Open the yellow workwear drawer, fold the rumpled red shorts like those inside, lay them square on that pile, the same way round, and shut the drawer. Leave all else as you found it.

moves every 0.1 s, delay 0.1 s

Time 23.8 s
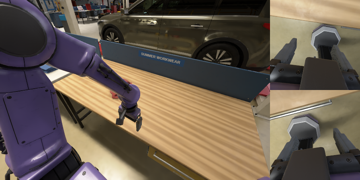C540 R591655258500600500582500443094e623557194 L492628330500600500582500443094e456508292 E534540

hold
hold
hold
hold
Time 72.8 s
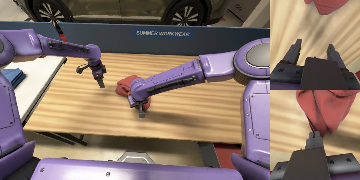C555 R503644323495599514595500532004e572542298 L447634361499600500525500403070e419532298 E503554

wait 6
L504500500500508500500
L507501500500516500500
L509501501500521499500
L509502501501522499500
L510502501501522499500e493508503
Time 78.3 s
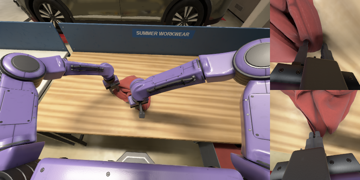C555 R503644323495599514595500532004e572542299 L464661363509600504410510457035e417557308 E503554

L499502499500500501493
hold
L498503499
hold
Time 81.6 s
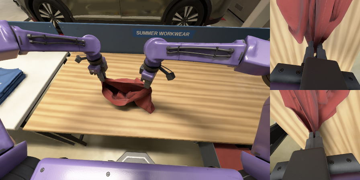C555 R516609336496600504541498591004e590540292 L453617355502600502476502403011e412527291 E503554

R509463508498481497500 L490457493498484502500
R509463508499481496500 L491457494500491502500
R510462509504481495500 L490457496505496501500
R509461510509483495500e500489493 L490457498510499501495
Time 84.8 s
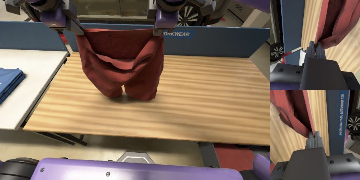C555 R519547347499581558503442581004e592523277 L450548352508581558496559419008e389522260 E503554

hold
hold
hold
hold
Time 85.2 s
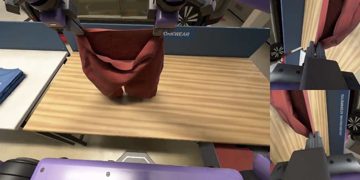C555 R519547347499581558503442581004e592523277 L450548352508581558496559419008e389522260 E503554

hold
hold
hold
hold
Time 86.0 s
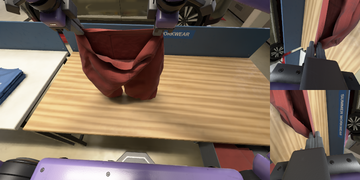C555 R520547347499581558503442581004e592523277 L450548352508581558496559419008e389522260 E503554

hold
hold
hold
hold
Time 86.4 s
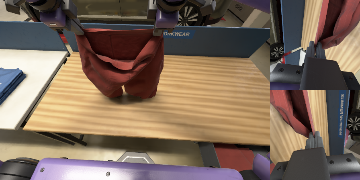C555 R519547347499581558503442581004e592523277 L450548352508581558496559419008e389522260 E503554

hold
hold
hold
hold
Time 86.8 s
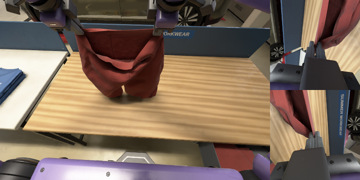C555 R519547347499581558503442581004e592523277 L450548352508581558496559419008e389522260 E503554

hold
hold
hold
hold
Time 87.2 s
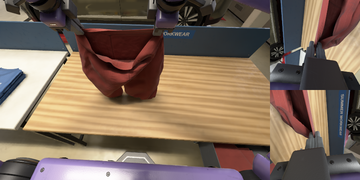C555 R519547347499581558503442581004e592523277 L450548352508581558496559419008e389522260 E503554

hold
hold
hold
hold
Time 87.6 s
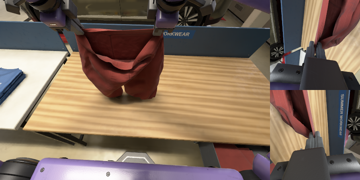C555 R519547347499581558503442581004e592523277 L450548352508581558496559419008e389522260 E503554

hold
hold
hold
hold
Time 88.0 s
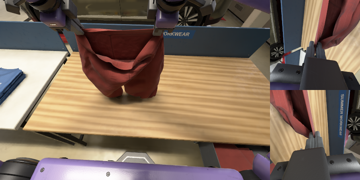C555 R519547347499581558503442581004e592523277 L450548352508581558496559419008e389522260 E503554

hold
hold
hold
hold
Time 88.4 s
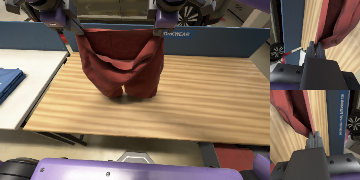C555 R519547347499581558503442581004e592523277 L450548352508581558496559419008e389522260 E503554

hold
hold
hold
hold
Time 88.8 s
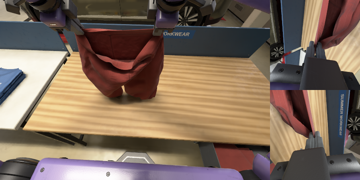C555 R519547347499581558503442581004e592523277 L450548352508581558496559419008e389522260 E503554

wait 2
L502511499499501498500e494508505
L508522498497502494500e488517511
L513531498496503492500e484526517
L516534499495504490500e485529519
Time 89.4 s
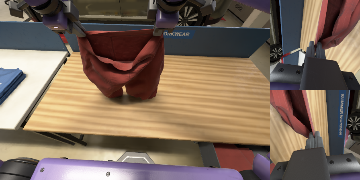C555 R520547347499581558503442581004e592523277 L452551351511581557497558418008e388524262 E503554

L519535499495504490500e487529519
L522536498495504489500
L523536497496504489500
L523536497496504489500
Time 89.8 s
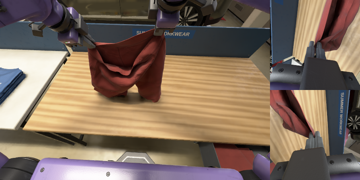C555 R521547347500581558504442581004e592523277 L457561351521583552500553415008e384533268 E503554

L522537497496504489500
L521537498495504490500
L523537497495504489500
L525535497495504489500
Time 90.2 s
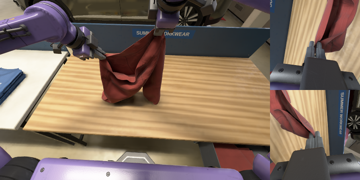C555 R520547347501581558504442581004e592523277 L466576350536581545503548412008e382538271 E503554

L527534496496503489500
L528531497496503490500
L529529496496503489500
L530526496495504489500
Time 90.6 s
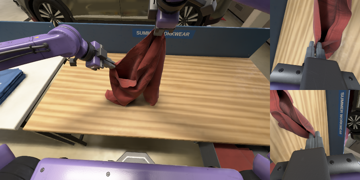C555 R520547347501581558504442581004e592523277 L474587349547579540505543410008e383542276 E503554

L530523496496504489500
L529520497496504489500
L528517497496504489500
L525514497496503490500
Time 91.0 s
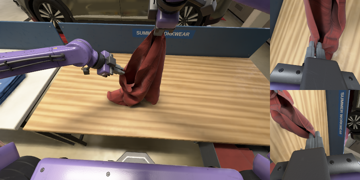C555 R520547347501581558504442581004e592523277 L485596348558574533506537407008e385545281 E503554

L517508498497502493500
L508504499
hold
hold
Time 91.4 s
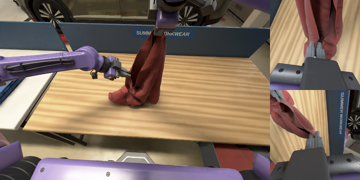C555 R520547347501581558504442581004e592523277 L493601347567569527506531405008e387548285 E503554

hold
hold
L500500500500500500540
L500500500500500500540
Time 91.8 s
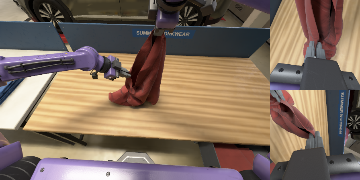C555 R520547347501581558504442581004e592523277 L493601347567569527506532405008e387548286 E503554

L500500499500500500536
hold
L497497498500500500520
L488488495
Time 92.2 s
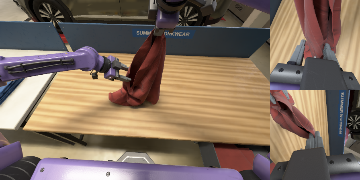C555 R520547347501581558504442581004e592523277 L493601347567569527506532405064e387548286 E503554

L479483491499501500510
L472490486497501500500
L469503483495502501500
L468513482493503501500
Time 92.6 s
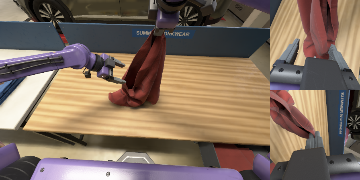C555 R520547347500581558504442581004e592523277 L485597344568569526506530405081e382549280 E503554

L468515482492503501500
L468516482492503501500
L472515483493503501500
L481510489
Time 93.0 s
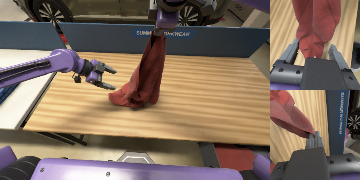C555 R520547347500581558504442581004e592523277 L474602337568572517502521402081e375555272 E503554

hold
hold
hold
hold
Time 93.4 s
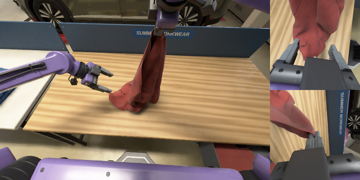C555 R520547347501581558504442581004e592523277 L470604335568572514501519402081e373558269 E503554

hold
hold
hold
hold
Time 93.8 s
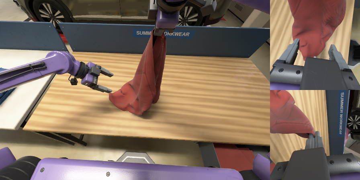C555 R520547347501581558504442581004e592523277 L470604335567572514501519402081e373558269 E503554

hold
hold
hold
hold
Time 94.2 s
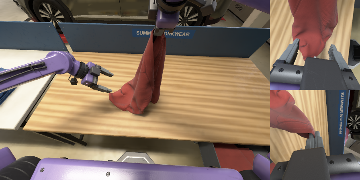C555 R520547347500581558504442581004e592523277 L470604335567572514501519402081e373558269 E503554

hold
hold
hold
hold
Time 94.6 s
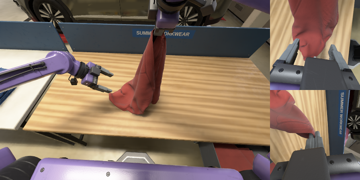C555 R520547347500581558504442581004e592523277 L470604335567572514501519402081e373558269 E503554

hold
hold
hold
hold
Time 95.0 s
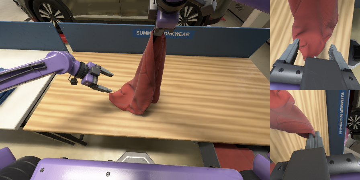C555 R520547347501581558504442581004e592523277 L470604335567572514501519402081e373558269 E503554

hold
hold
hold
hold
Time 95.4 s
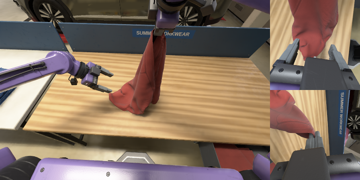C555 R520547347500581558504442581004e592523277 L470604335567572514501519402081e373558269 E503554

hold
hold
hold
hold
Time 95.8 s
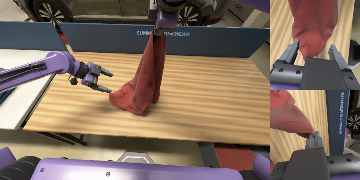C555 R520547347501581558504442581004e592523277 L470604335567572514501519402081e373558269 E503554

hold
R500495498500506505500
R500491497500513509500
R500487496500518512500
R500486496500519512500
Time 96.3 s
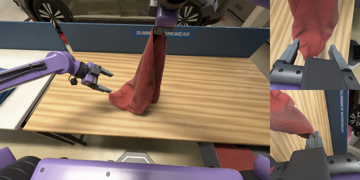C555 R520545347500581558515442580004e592522276 L470604335567572514501519402081e373558269 E503554

R500485495500519513500
R500485495501519513500e496491492
R500485495501519513500
R500485495501518513500
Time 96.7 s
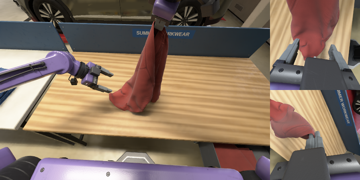C555 R520541345501581558542447573004e590518273 L471604336567572514501519402081e373558269 E503554

R500484495500518513500
R500483495500519513500
R500483495500519512500
R499483494500519512500
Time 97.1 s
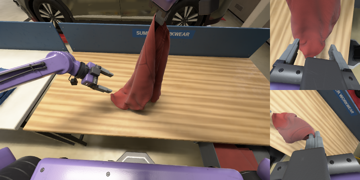C555 R520536344502581558563454563004e588514269 L470604335567572514501519402081e373558269 E503554

R499483494500518513500
R500482494500519513500e493493491
R500483495501519513500
R500483494501519513500
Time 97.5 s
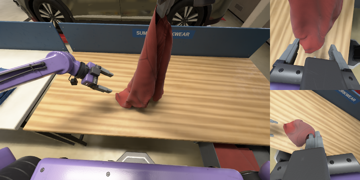C555 R520530342502582558582465546004e585511265 L471604335567572514501519402081e373558269 E503554

R500483495500518513500
R500482494500518513500
R500482494500518512500
R500483494501519512500e492495494
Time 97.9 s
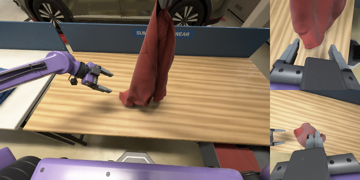C555 R520524340502582557594479526004e582508262 L470604335567572514501519402081e373558269 E503554

R500483494501519512500e494498499
R500484495500519513500e494498500
R500484495500518513500e494498499
R500484496500518513500e494498499
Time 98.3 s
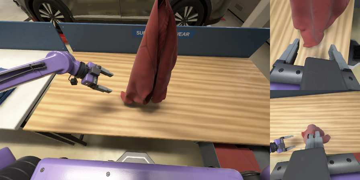C555 R520518338503582557600494503004e579507260 L471604335567572514501519402081e373558269 E503554

R500484495501518513500e494497498
R500485495500519513500e493497499
R500486495500519513500e494498499
R500486495500519512500e492498498
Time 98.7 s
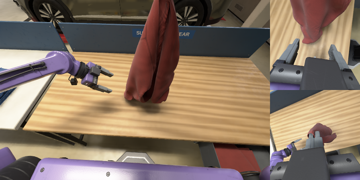C555 R520513337503583556597512478004e577506260 L470604336567572514501519402081e373558269 E503554

R499487496501519512500e492497496
R499487496501518512500e493497496
R499491497501512509500
hold
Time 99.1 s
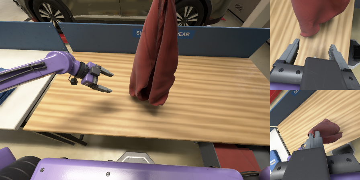C555 R520508335503583556586526457004e574505259 L471604335567572514501519402081e373558269 E503554

hold
R501500500
R501500500500500500500
R500499499
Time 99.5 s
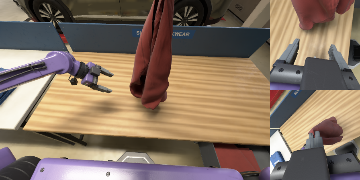C555 R520508335503583556585528455004e574505259 L470604335567572514501519402081e373558269 E503554

R500499499
hold
hold
hold
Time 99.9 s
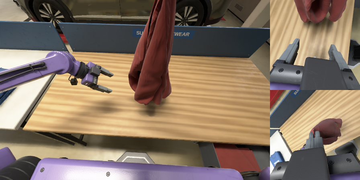C555 R520508335503583556585528455004e574505259 L470604335567572514501519402081e373558269 E503554

hold
hold
hold
hold
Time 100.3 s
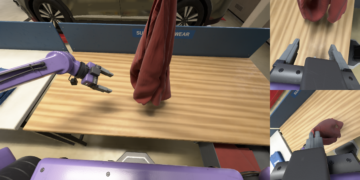C555 R520508335503583556585528455004e574505259 L470604335567572514501519402081e373558269 E503554

hold
hold
hold
hold
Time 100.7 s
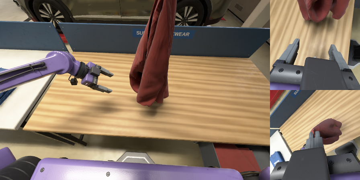C555 R520508335503583556585528455004e574505259 L470604335567572514501519402081e373558269 E503554

hold
hold
hold
hold
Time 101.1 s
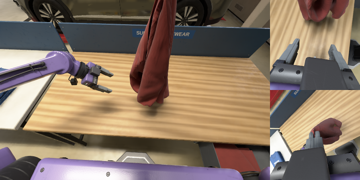C555 R520508335503583556585528455004e574505259 L470604335567572514501519402081e373558269 E503554

hold
hold
hold
hold
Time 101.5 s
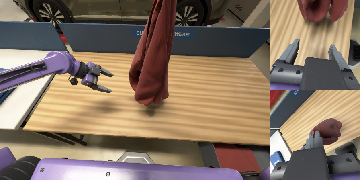C555 R520508335503583556585528455004e574505259 L470604335567572514501519402081e373558269 E503554

hold
hold
hold
hold
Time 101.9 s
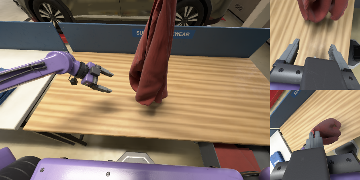C555 R520508335503583556585528455004e574505259 L470604335567572514501519402081e373558269 E503554

hold
hold
hold
hold
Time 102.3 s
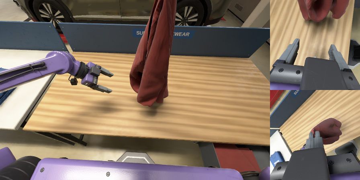C555 R520508335503583556585528455004e574505259 L470604335567572514501519402081e373558269 E503554

hold
hold
hold
hold
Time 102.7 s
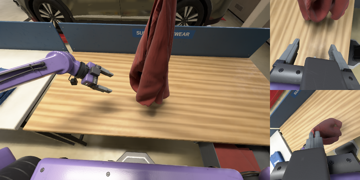C555 R520508335503583556585528455004e574505259 L470604335567572514501519402081e373558269 E503554

hold
hold
hold
hold
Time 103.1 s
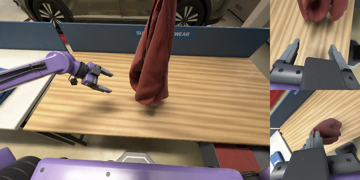C555 R520508335503583556585528455004e574505259 L470604335567572514501519402081e373558269 E503554

hold
hold
hold
hold
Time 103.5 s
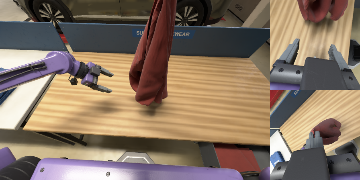C555 R520508335503583556585528455004e574505259 L470604335567572514501519402081e373558269 E503554

hold
hold
hold
hold
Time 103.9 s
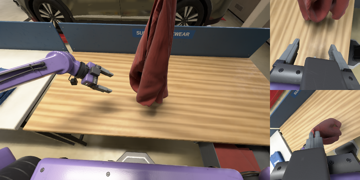C555 R520508335503583556585528455004e574505259 L470604335567572514501519402081e373558269 E503554

hold
hold
hold
L502485497501500500514
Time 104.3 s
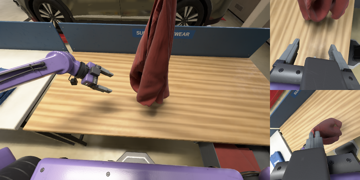C555 R520508335503583556585528455004e574505259 L470604335567572514501519402081e373558269 E503554

L505470495502499500500e499497496
L507459493503499499500
L507457493504498499500
L507457493504498499500
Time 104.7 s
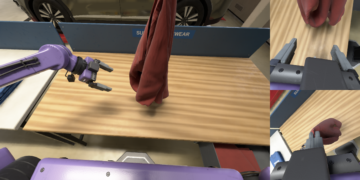C555 R520508335503583556585528455004e574505259 L472594334568572517502521402094e373557268 E503554

L507457493504499500500
L507458493503499500500
L507460494503499500500
L505472496
